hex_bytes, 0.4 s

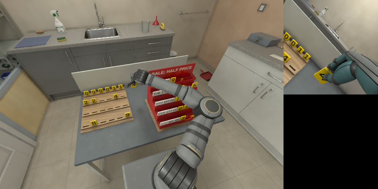R -53 485 579, -7 97 24, -27 -25 93, 2, tips 13 32 105, 18 47 105, 3 47 105. Base. Head -17 46. Camera 698, 0 72 70, 100 0 0

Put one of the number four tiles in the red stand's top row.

46A6FB4F78277FE7FEFFF800800800800800800800800800800800800800800
